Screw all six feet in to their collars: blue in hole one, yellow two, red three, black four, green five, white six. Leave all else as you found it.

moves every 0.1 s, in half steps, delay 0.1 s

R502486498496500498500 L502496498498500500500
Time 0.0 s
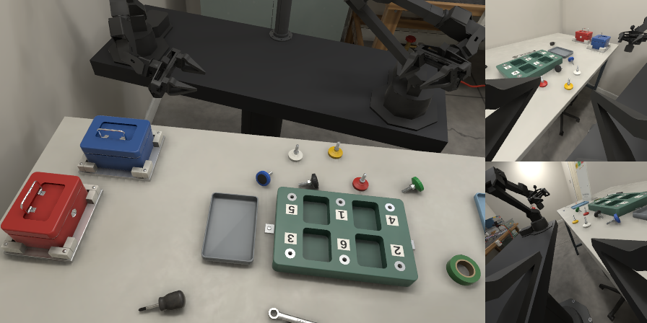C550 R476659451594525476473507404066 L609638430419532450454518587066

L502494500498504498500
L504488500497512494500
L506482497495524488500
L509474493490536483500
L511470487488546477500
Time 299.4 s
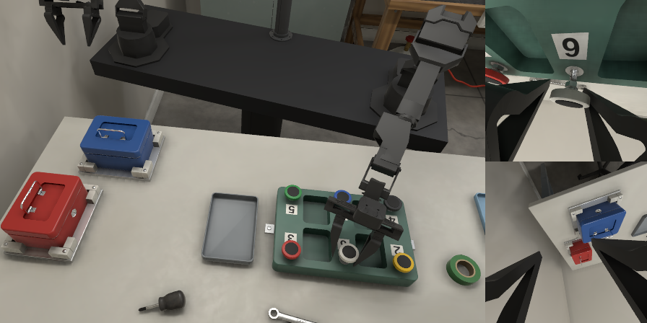C550 R397627449493580441599500487066 L555670323469573439591505459043

L507442441491506507500
L545440482
L566452520491498507500
L563454559490498505500
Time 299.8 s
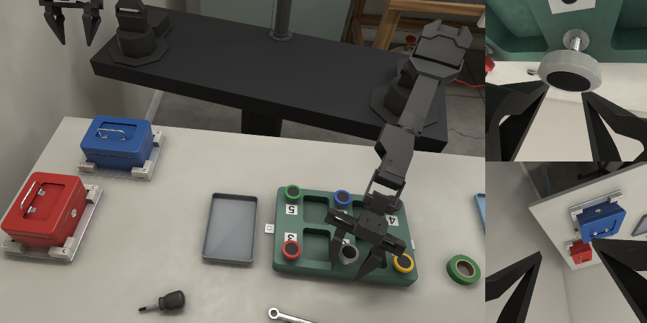C550 R397627449493580441599500487066 L555669317466572440590506456043

L559452575
L528456568490498501500
L490462549492498501500
L459472508494498501500
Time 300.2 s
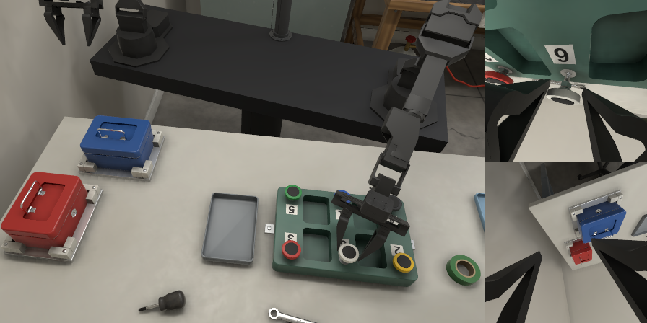C550 R397627449493580441599500487066 L560669329465572439590506456042

L433476470496500500500
L432476434
L431472418
L465456423490508505500
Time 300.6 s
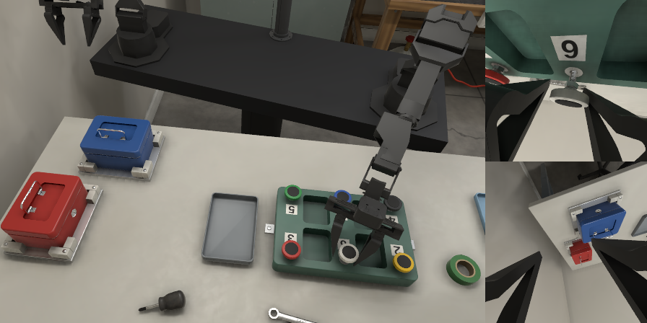C550 R397627449493580441599500487066 L556670324468573439591505459043

L509440439489506507500
L546440480
L570454518
L565456557
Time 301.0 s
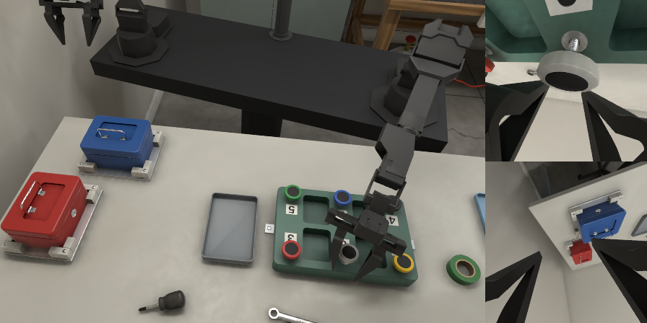C550 R397627449493580441599500487066 L555669317465571439590506456043

L561456573
L532458565
L492464547
L460474505494496501500
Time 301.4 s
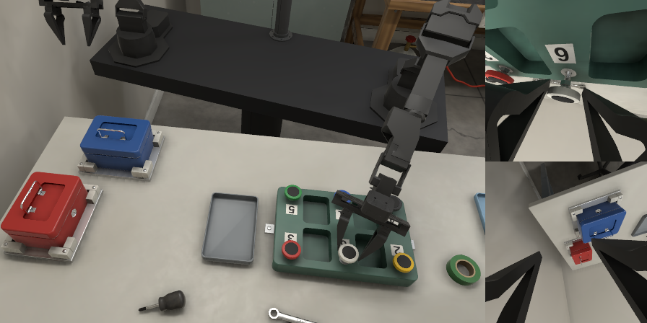C550 R397627449493580441599500487066 L560669329465571439590507456042

L435480468496500498500
L432478432
L431474418
L467458425492506505500
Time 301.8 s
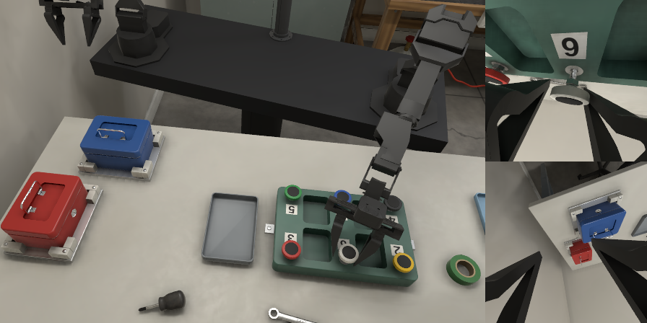C550 R397627449493580441599500487066 L555670324468572439591505459043

L509440441491506507500
L546442480
L568456518
L561460557492498505500
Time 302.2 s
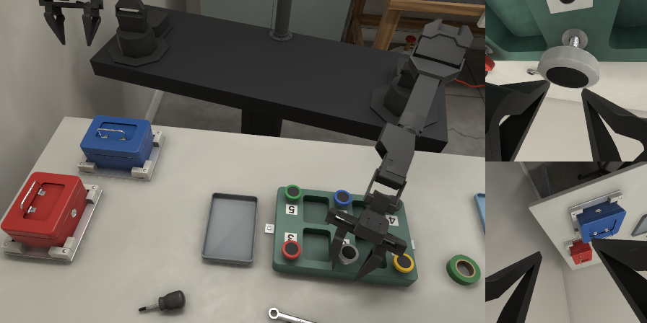C550 R397627449493580441599500487066 L556669317466572439590505456043

L555458575
L528460568
L488464551492496501500
L457474510494498501500
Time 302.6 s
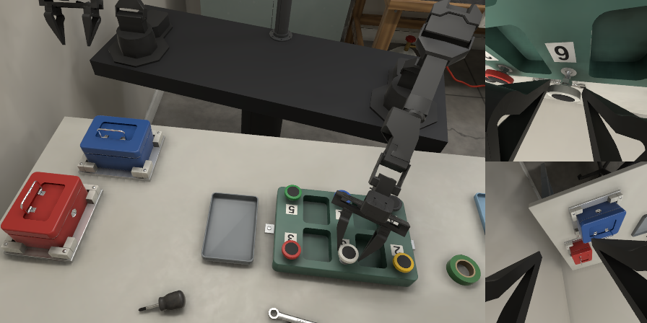C550 R397627449493580441599500487066 L559669328465571439590506456042

L436478476496500500500
L441478465496504500500
L444478475
hold
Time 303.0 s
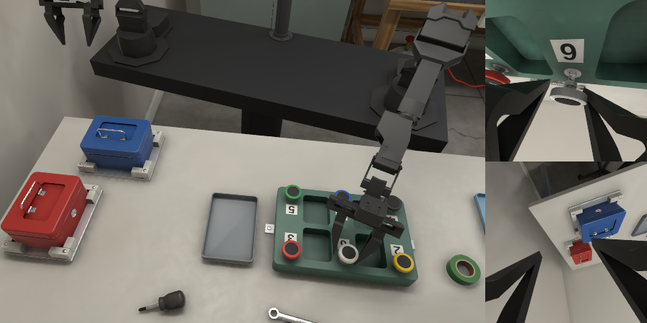C550 R397627449493580441599500487066 L557670326468572439591505459043

hold
hold
hold
hold
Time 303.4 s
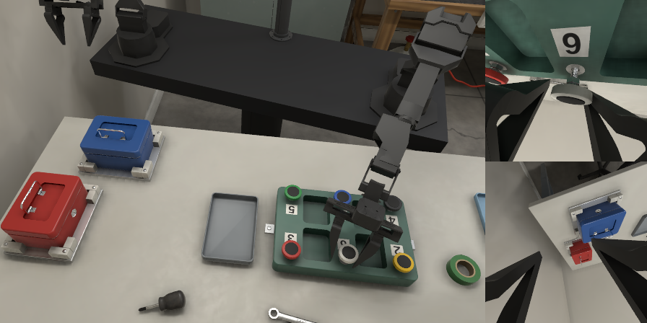C550 R397627449493580441599500487066 L556670324468572439591505459043

L448476484
L442470461
L471452444492506505500
L511436447489506507500
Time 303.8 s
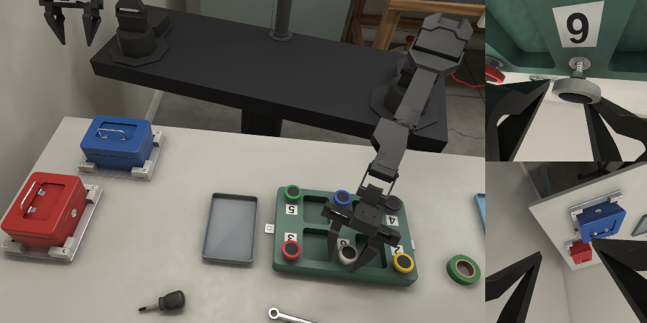C550 R397627449493580441599500487066 L554670322468573439591505458043

L546438480
L570454516491498507500
L567458556
L559458577
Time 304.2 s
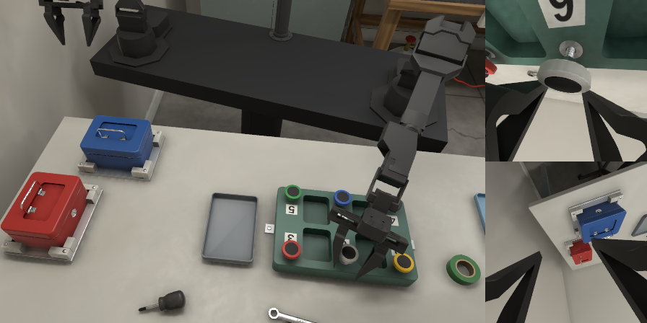C550 R397627449493580441599500487066 L556669320464571439589507456044

L530462570
L491466553492498501500
L457478510496498500500
L433480470498502500500
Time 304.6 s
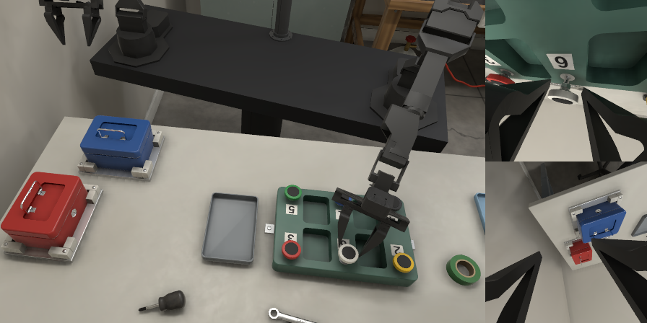C550 R397627449493580441599500487066 L559670331466571439590506457042

L430478432
L429474418494506501500
L463456427490506503500
L509440441488506505500
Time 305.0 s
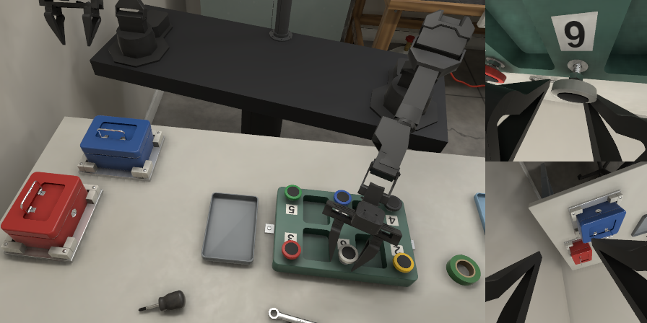C550 R397627449493580441599500487066 L554670321468572439591505458043

L544440480
L568456518
L563460555
L557458573
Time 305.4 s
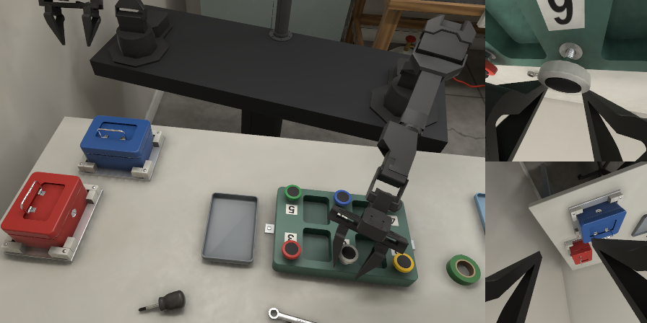C550 R397627449493580441599500487066 L556669320464571439589507455044

L526460566
L488464549492496501500
L457474510494496501500
L433476472496500500500
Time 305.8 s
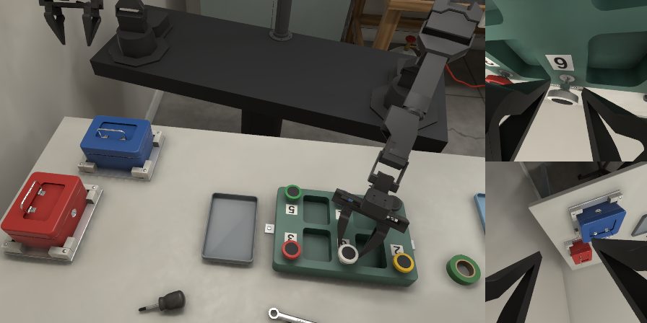C550 R397627449493580441599500487066 L559670330466572439590506457042

L434474436
L431470420
L461452427490508505500
L505436439489506507500
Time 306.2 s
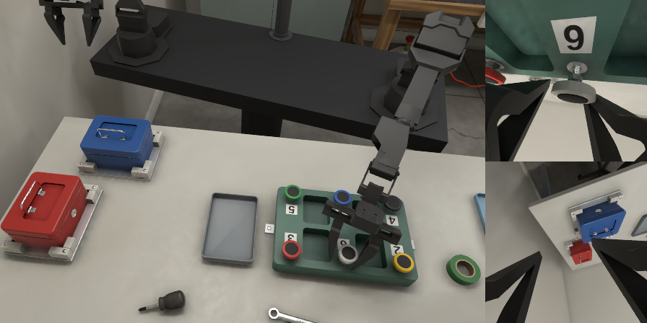C550 R397627449493580441599500487066 L554671322468573439591505458043

L540434476
L566452514
L563460553
L553458574
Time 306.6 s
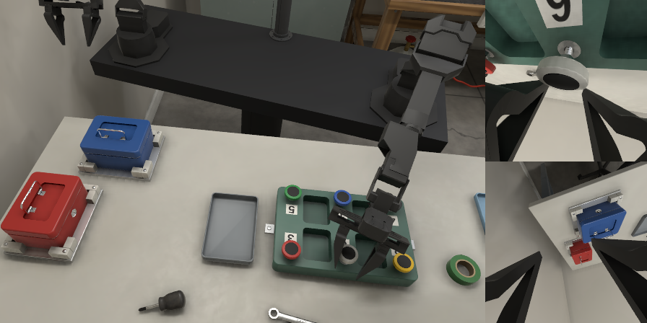C550 R397627449493580441599500487066 L556668320465571439590507456044

L526462568
L488466551
L455476510496498500500
L431480472496502500500
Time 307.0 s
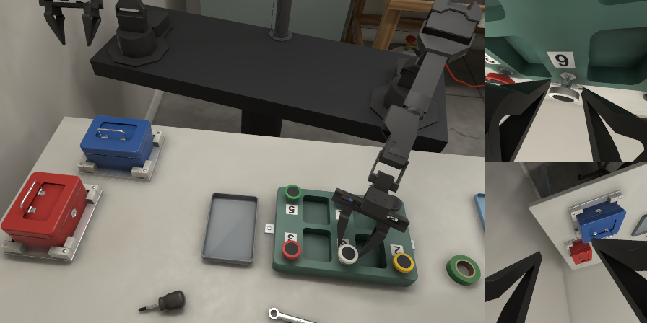C550 R397627449493580441599500487066 L559670330466572439590506458042

L426478438496504500500
L427472426
L464454433492506505500
L507436447491506507500
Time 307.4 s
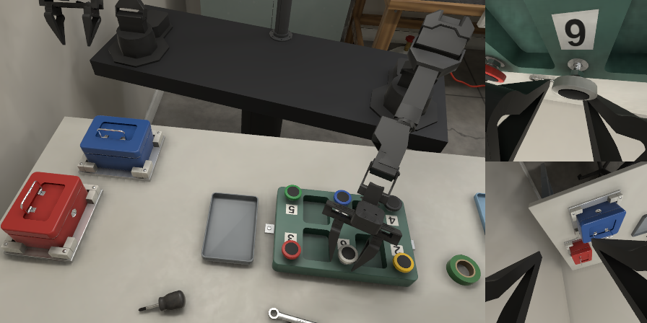C550 R397627449493580441599500487066 L554670321468572439591505458043

L543438484489504507500
L568454518
L563458553
L552456572
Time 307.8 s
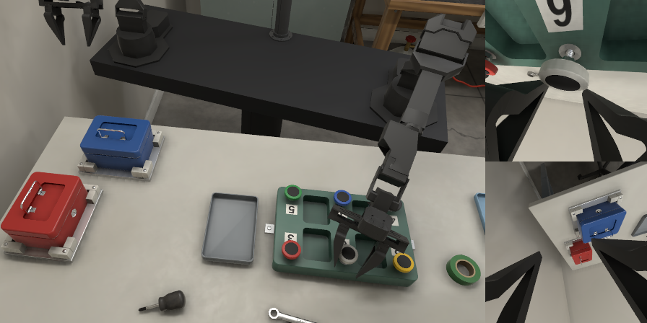C550 R397627449493580441599500487066 L556669321464571439589507456044

L526458562
L486462545492496501500
L455472508496496500500
L434476480498500500500
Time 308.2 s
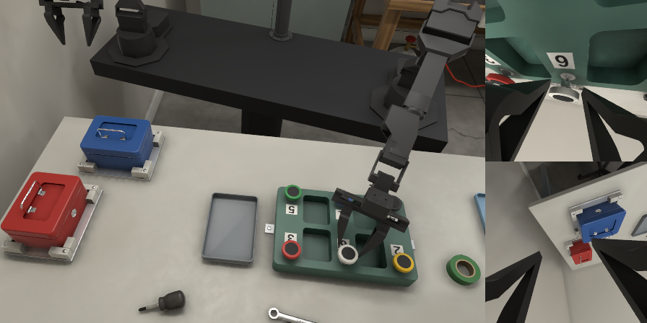C550 R397627449493580441599500487066 L559670330466571439590506457042

L437476469496504500500
hold
hold
L452476506
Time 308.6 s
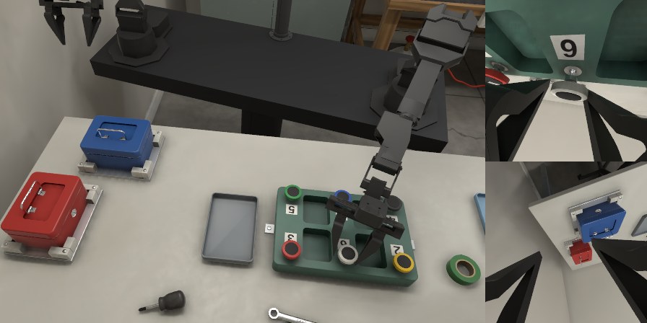C550 R397627449493580441599500487066 L557670325469572439591505459044

hold
hold
hold
L446476485
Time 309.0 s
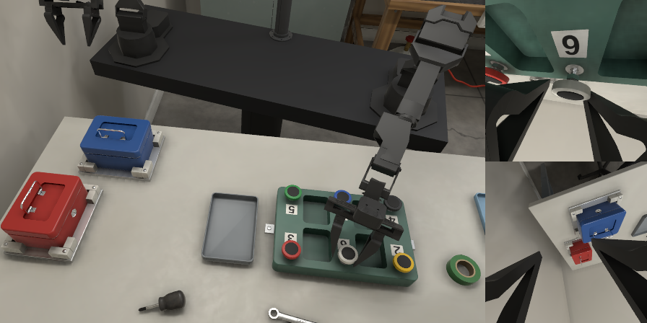C550 R397627449493580441599500487066 L556670325468572439591505459044

L440472459
L469456444492508505500
L512440449491506507500
L549440482
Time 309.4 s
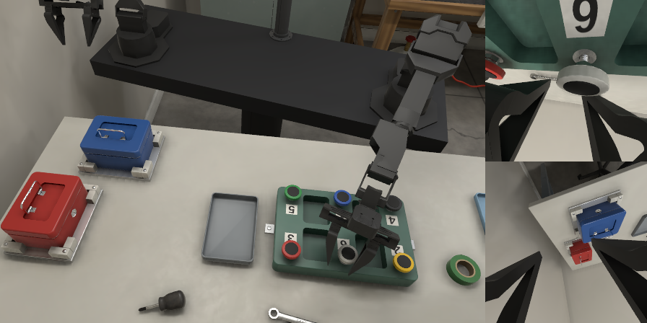C550 R397627449493580441599500487066 L552669320467572439590505457042

L572454516
L565458553490498505500
L554458572
L528468566490498501500
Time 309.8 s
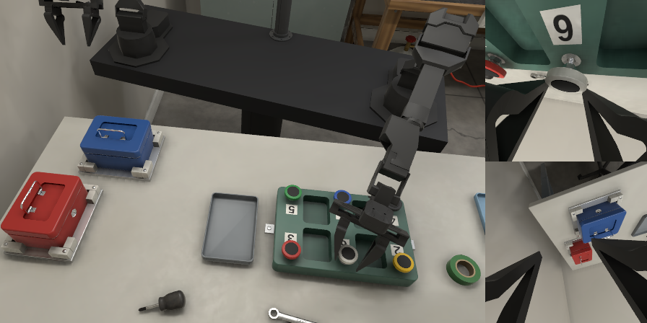C550 R397627449493580441599500487066 L557668322464571440589507456044

L492476549494496501500
L461486511496496500500
L437484473498500500500
L434482440
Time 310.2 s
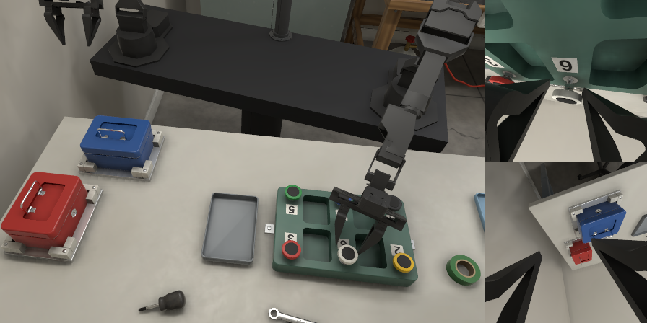C550 R397627449493580441599500487066 L559670330467572439591506458043

L431478426
L466460431492506503500
L509442443490506505500
L544440478
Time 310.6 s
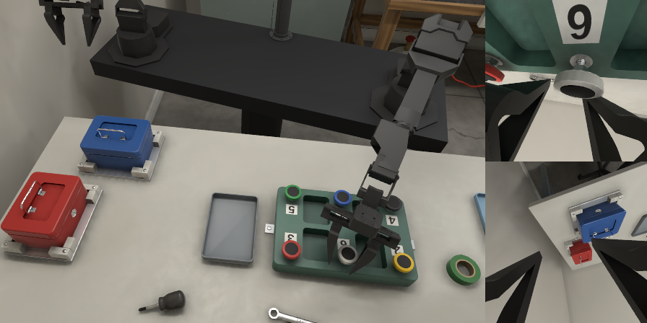C550 R397627449493580441599500487066 L553670320467572439590505457042

L567452512490500505500
L561458551
L554460570
L528466562
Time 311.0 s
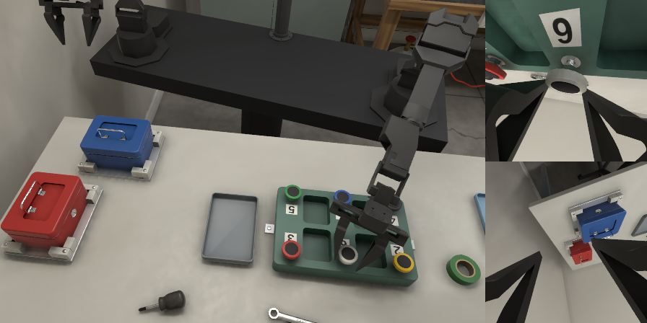C550 R397627449493580441599500487066 L557669324464571439589507455044

L490472545494496501500
L459480508496496500500
L437480469498500500500
L434480438
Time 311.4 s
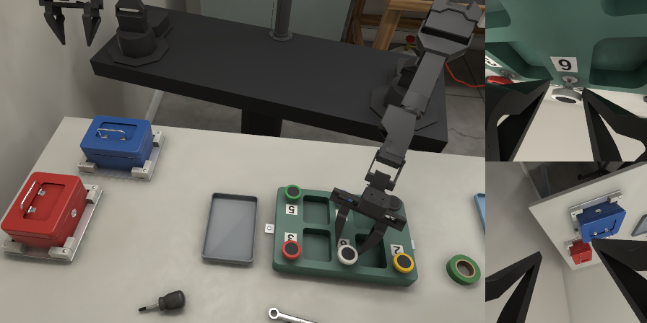C550 R397627449493580441599500487066 L559670330467572439591506459043

L433476424
L468460429492506503500
L511444443490506505500
L546442478490502505500
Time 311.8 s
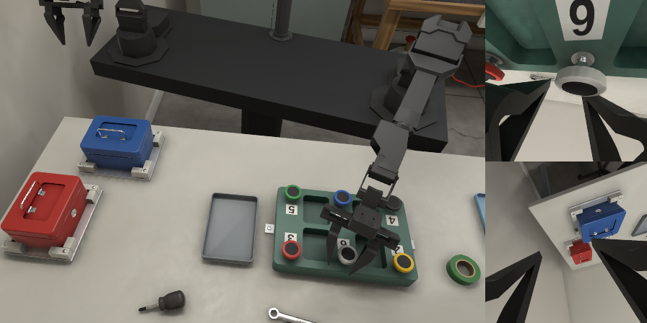C550 R397627449493580441599500487066 L553669320467572439590505457042

L567454514
L561456553493498507500
L551456574
L528460568
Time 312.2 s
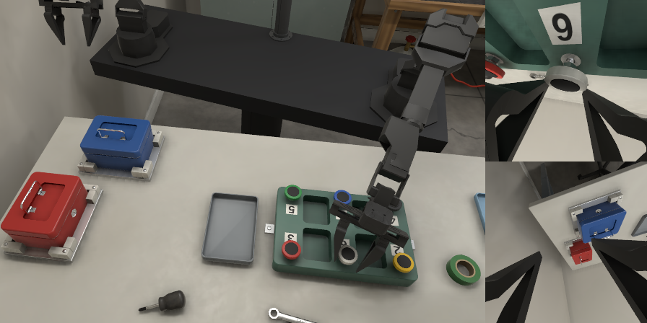C550 R397627449493580441599500487066 L557669322464571439589507456044

L490464551492496501500
L459474512494496501500
L435478474496500500500
L430478440
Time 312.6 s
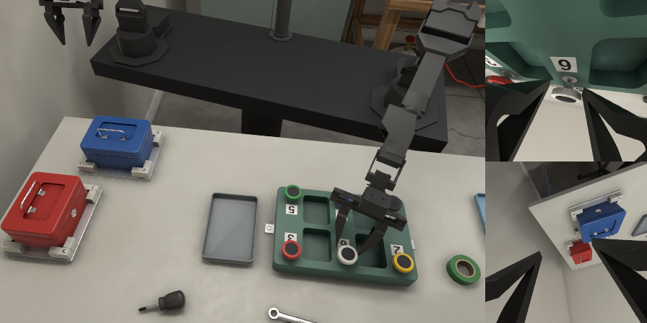C550 R397627449493580441599500487066 L559670330467572439591507459043

L431476426
L464462433492508503500
L508448449492506505500
L545444482490502505500
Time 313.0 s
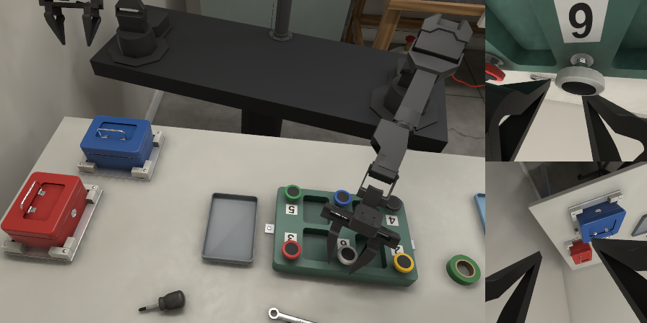C550 R397627449493580441599500487066 L553669320466572439590505456042

L566452514
L561454549
L552454568490500503500
L526458562
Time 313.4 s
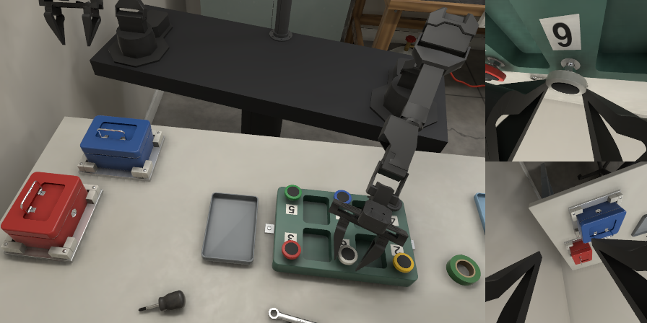C550 R397627449493580441599500487066 L558669324464572440589507455044

L488462547
L457472510494498501500
L434478480496500500500
L441478467
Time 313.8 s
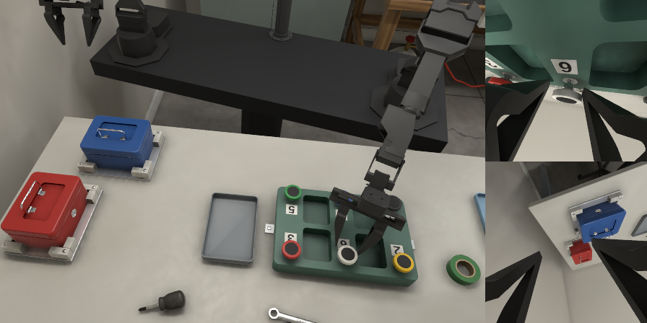C550 R397627449493580441599500487066 L559671331467572439591506458043

L442478477
hold
hold
hold
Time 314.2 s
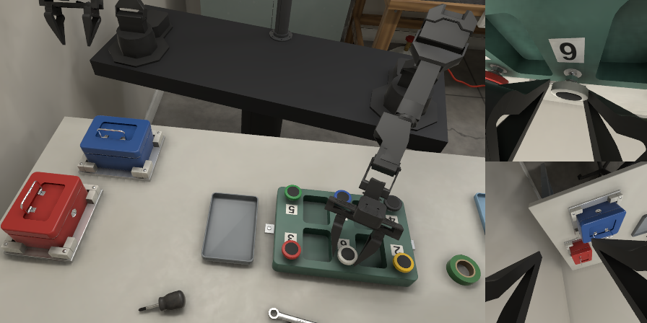C550 R397627449493580441599500487066 L557671325469572438591505459044

hold
hold
L447476487496508504500
L441472463
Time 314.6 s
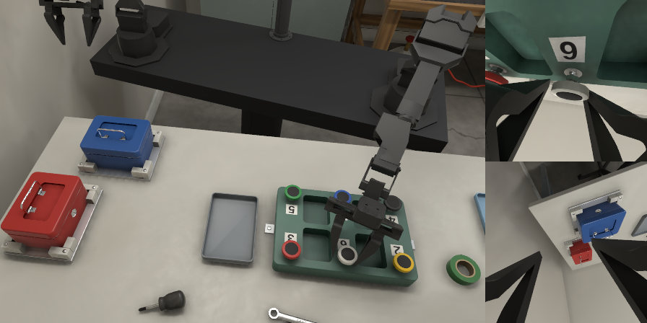C550 R397627449493580441599500487066 L557671325469572438591505459044

L469460446494508505500
L511448447493504507500
L544442478491502507500
L567450510491498507500
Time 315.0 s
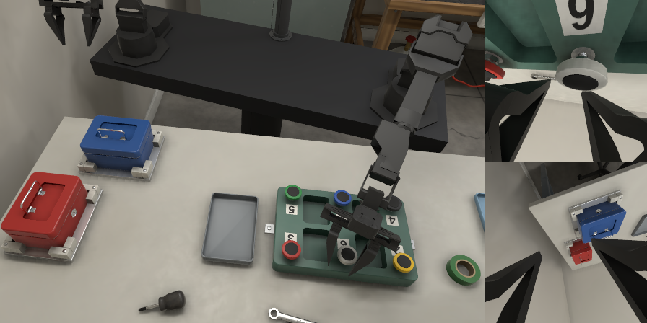C550 R397627449493580441599500487066 L554669319466572439589505455042

L563454549
L554454568
L526456562
L488460547492496501500
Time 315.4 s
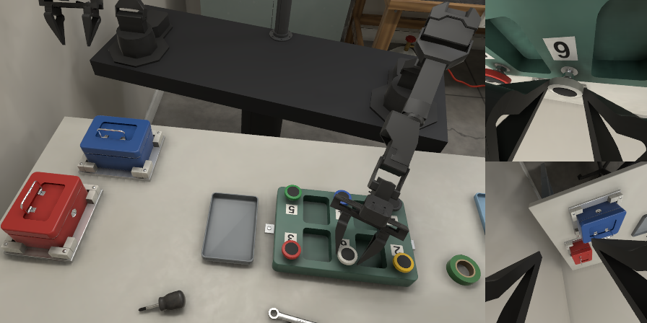C550 R397627449493580441599500487066 L559670327464571440589507455044

L455472510494498501500
L433480474496502500500
L430478440496504500500
L431474426
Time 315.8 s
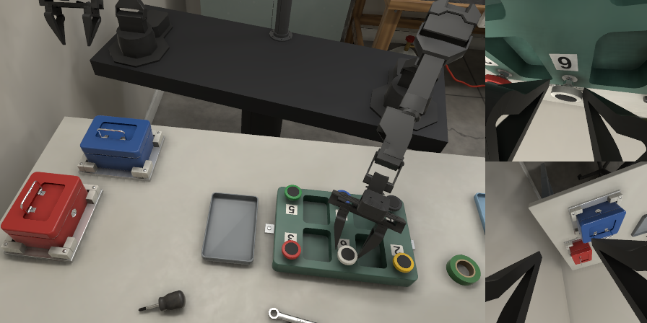C550 R397627449493580441599500487066 L558671328468572439591506459044

L466464433494506503500
L509454447492506505500
L547450482491502507500
L567452514491498507500
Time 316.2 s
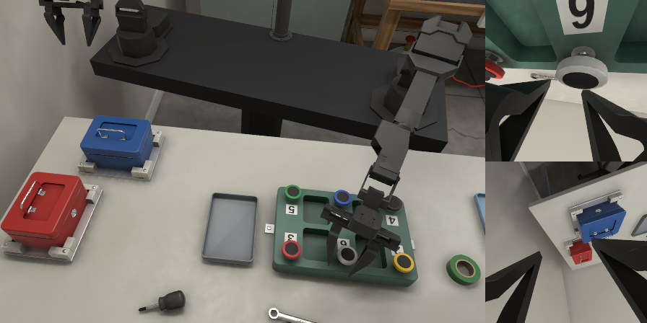C550 R397627449493580441599500487066 L554669319466572439589505455042

L561452551491498507500
L554450570
L526452562
L488454547
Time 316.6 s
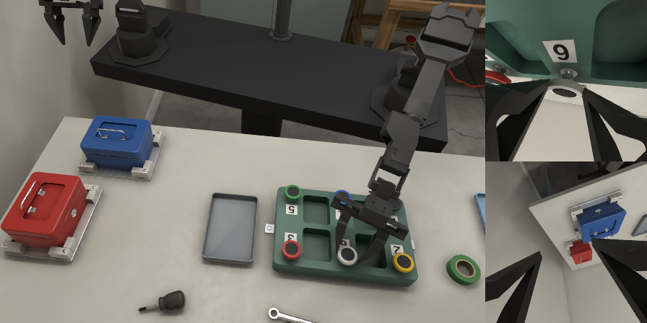C550 R397627449493580441599500487066 L559670328464571440589507455043

L455466510494496501500
L433476474496500500500
L432476440
L431476426
